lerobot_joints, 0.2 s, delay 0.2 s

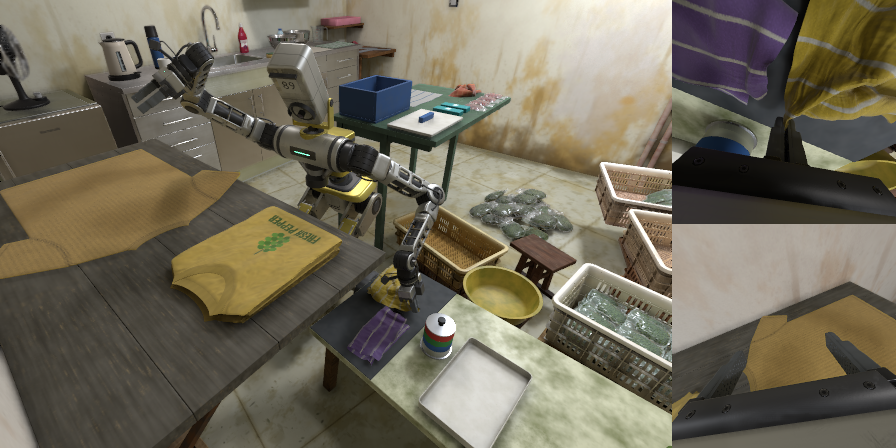R joints 130 33 -77 86 60 -106 -120, 515 -226 750, 81 -35 -46, -39 -92 1, 110. L joints -49 40 23 110 29 -72 98, 155 511 44, -3 29 -96, -100 -9 0, 2. Torso joints 115. Base. Camera 1018 773 1003, -68 -47 -56, -56 83 -2
{"right_j1.pos": 130.3, "right_j2.pos": 32.7, "right_j3.pos": -77.3, "right_j4.pos": 86.3, "right_j5.pos": 60.0, "right_j6.pos": -106.4, "right_j7.pos": -119.7, "right_grip.pos": 100, "left_j1.pos": -49.3, "left_j2.pos": 40.4, "left_j3.pos": 23.0, "left_j4.pos": 110.5, "left_j5.pos": 28.6, "left_j6.pos": -72.5, "left_j7.pos": 97.5, "left_grip.pos": 2, "t1.pos": 114.8, "forward.pos": 0.0, "left.pos": 0.0, "turn_left.pos": 0.0}

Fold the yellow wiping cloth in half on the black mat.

{"right_j1.pos": 130.3, "right_j2.pos": 32.8, "right_j3.pos": -77.3, "right_j4.pos": 86.4, "right_j5.pos": 60.0, "right_j6.pos": -106.4, "right_j7.pos": -119.7, "right_grip.pos": 100, "left_j1.pos": -43.1, "left_j2.pos": 42.3, "left_j3.pos": 18.8, "left_j4.pos": 102.5, "left_j5.pos": 29.0, "left_j6.pos": -69.2, "left_j7.pos": 94.2, "left_grip.pos": 0, "t1.pos": 114.9, "forward.pos": 0.0, "left.pos": 0.1, "turn_left.pos": 0.0}
